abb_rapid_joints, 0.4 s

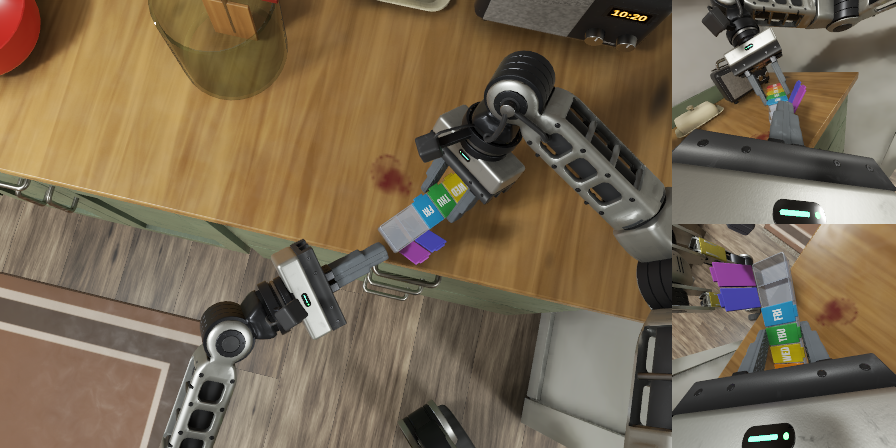R joints 73 51 -56 75 -78 107 -66, 474 -287 1017, -19 41 -89, 98 9 -17, 44. L joints 52 10 -54 82 111 -45 91, 455 -166 1050, -6 -99 -9, -87 10 -48, 0. Torso joints 421. Camera 400 -83 1808, 15 -8 -99, -52 -85 -1
T_ROB_R: MoveAbsJ [73.0,51.2,-56.5,75.2,-77.6,107.3,-66.3], vmax, fine, tool0;
T_ROB_R: g_MoveTo 44.2;
T_ROB_L: MoveAbsJ [51.5,9.6,-54.0,82.1,111.0,-45.5,91.0], vmax, fine, tool0;
T_ROB_L: g_MoveTo 0.0;
Set_torso [421.4];

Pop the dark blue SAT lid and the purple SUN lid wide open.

T_ROB_R: MoveAbsJ [74.3,48.5,-57.1,70.8,-79.0,107.3,-67.1], vmax, fine, tool0;
T_ROB_R: g_MoveTo 34.4;
T_ROB_L: MoveAbsJ [52.5,10.6,-54.5,82.7,110.5,-46.0,92.7], vmax, fine, tool0;
T_ROB_L: g_MoveTo 0.3;
